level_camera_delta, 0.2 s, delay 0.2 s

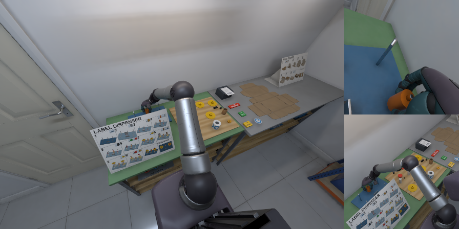R -208 712 664, 0 100 -1, -94 0 35, 25, tips 15 26 124, 24 66 125, 6 66 125, -10 43 56, -22 41 51. Base. Camera 763, 0 75 67, 100 0 0

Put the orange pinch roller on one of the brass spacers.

R500501500500500500510t500494500i500506500m500506500r500500500l500500500
